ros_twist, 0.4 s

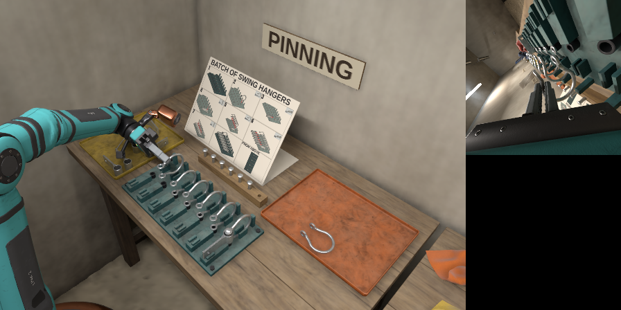R 572 234 111, 30 -91 -27, 30 37 -88, 8. Base. Camera 258 -609 900, 42 62 -66, 83 -56 0

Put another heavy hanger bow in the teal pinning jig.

twist: {linear: {x: -0.001, y: -0.002, z: -0.028}, angular: {x: 0.00, y: -0.03, z: 0.00}}
gripper: {position: 0.000}
cmd_vel: {linear: {x: 0.000, y: 0.000}, angular: {z: 0.000}}
